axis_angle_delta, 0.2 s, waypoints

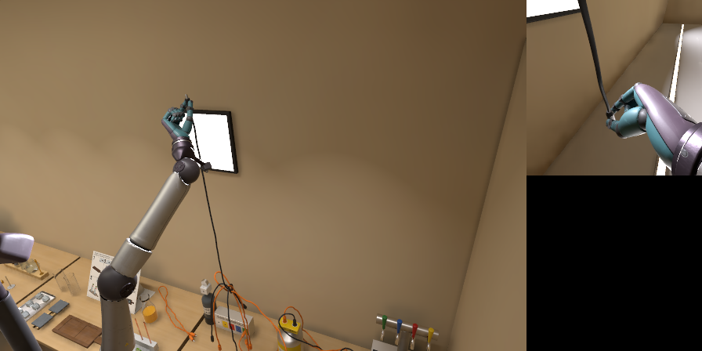R 527 -78 2117, 62 -12 77, 20 98 -1, 2, tips 15 36 124, 17 59 126, 7 45 63, -10 44 55, -22 42 50. Base. Camera -303 -746 2353, 80 41 -44, 42 -91 -8

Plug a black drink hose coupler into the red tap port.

position: -0.1 0.1 0.2; rotation: 0.02 -1.00 0.09 0.2; gripper: 0.0; thumb: 0.4 3.1 -1.4; index: 0.5 -3.2 -1.6; middle: 0.0 0.0 0.0
